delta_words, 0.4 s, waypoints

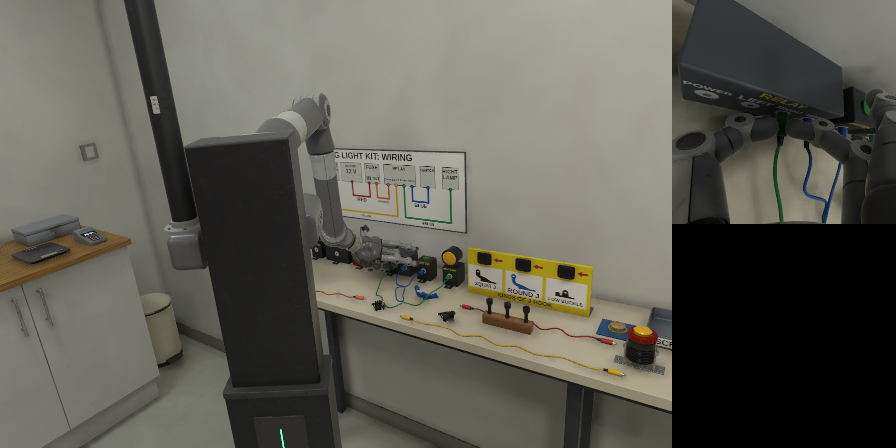R 135 691 1558, 71 63 31, 69 -53 -49, 6, tips 0 -18 159, 30 95 177, 0 11 160, -30 95 176. Base. Camera 733, -3 31 95, 99 10 0

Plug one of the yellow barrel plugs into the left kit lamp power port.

R right 0 open 10t500497499i500519490m500507500r500518490 B500500500
